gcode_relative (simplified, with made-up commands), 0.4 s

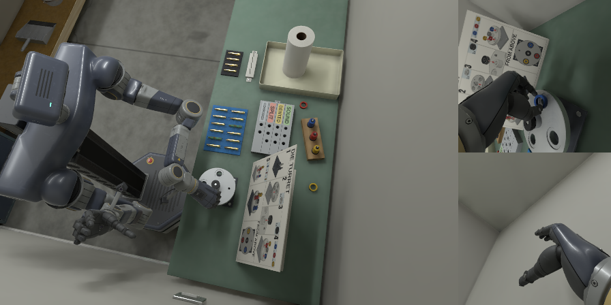R 350 -305 557, 82 -26 50, -52 -1 85, 96, tips 15 -12 123, 21 106 124, 4 106 125, -13 107 122, -28 104 102. L 500 -105 92, 20 28 -94, -82 57 0, 10, tips 15 -29 124, 15 -66 126, 7 -43 73, -10 -40 65, -21 -40 58. Base. Camera 680 -303 1271, -12 32 -94, 98 20 -6

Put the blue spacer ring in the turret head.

T2 G91 G1 X0.8 Y-2.2 Z-2.5 A0.0 B0.0 C0.0 S9.2
